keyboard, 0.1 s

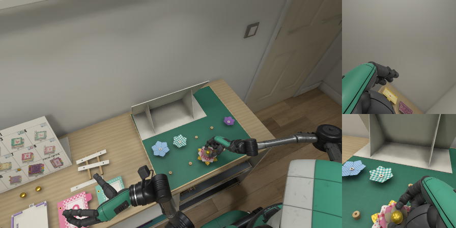R 172 929 439, -55 81 -21, -39 -3 92, 14, tips 15 27 124, 15 67 125, 7 44 65, -10 42 58, -22 41 53. L -261 582 147, -91 14 38, 40 16 90, 96, tips 15 12 123, 21 -106 124, 4 -106 125, -13 -107 122, -28 -104 102. Base. Camera 1829, -2 81 59, 100 2 0

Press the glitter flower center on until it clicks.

R> z4 thumb 0 -4 0 index 0 3 0 middle 0 0 2 ring 1 -3 2 little 1 -1 1
